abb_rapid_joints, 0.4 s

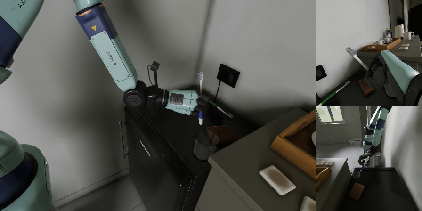R joints -32 51 -25 116 49 -58 52, 616 -22 175, 88 1 -48, 24 -87 42, 2, tips 18 34 107, 18 57 108, 6 44 68, -10 42 60, -22 40 55. Camera 209 -358 512, 45 67 -59, 85 -52 6
MoveAbsJ [-32.4,51.0,-25.5,116.2,49.5,-57.9,52.2], vmax, fine, tool0;
g_MoveTo 1.8;
Set_thumb [17.8,33.6,106.6];
Set_index [18.4,57.0,108.4];
Set_middle [6.2,43.9,67.5];
Set_ring [-9.6,41.6,60.1];
Set_little [-21.7,40.5,54.6];

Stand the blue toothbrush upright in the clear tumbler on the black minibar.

MoveAbsJ [-31.1,50.6,-23.4,115.7,64.4,-60.0,58.2], vmax, fine, tool0;
g_MoveTo 0.2;
Set_thumb [17.8,35.7,105.5];
Set_index [18.7,54.0,107.0];
Set_middle [6.2,44.2,67.1];
Set_little [-21.6,40.5,54.7];
